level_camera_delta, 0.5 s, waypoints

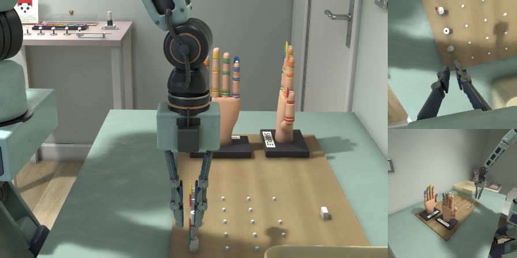R -7 466 849, 0 100 0, 100 0 -1, 17. Base. Camera 546, 0 35 94, 100 0 0

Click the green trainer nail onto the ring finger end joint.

R500522501500500500500 B500500500
